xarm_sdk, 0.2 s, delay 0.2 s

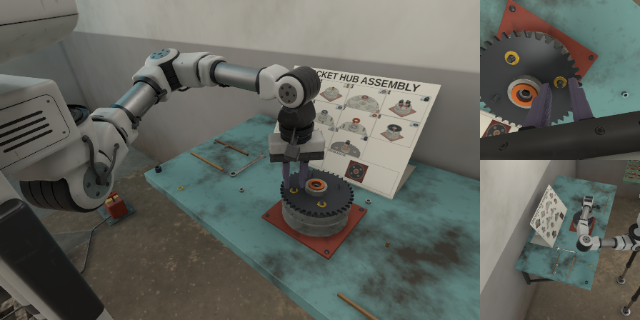R 541 -295 114, 1 0 -100, -44 90 0, 24. Base. Camera 75 -438 500, 71 44 -55, 47 -88 -9
arm.set_servo_cartesian([540.8, -294.8, 114.1, -179.9, 0.4, -153.6])
arm.set_gripper_position(188)
base.move(0.0, 0.0, 0.0)

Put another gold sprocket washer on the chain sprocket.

arm.set_servo_cartesian([541.2, -292.8, 121.6, -180.0, 0.4, -153.3])
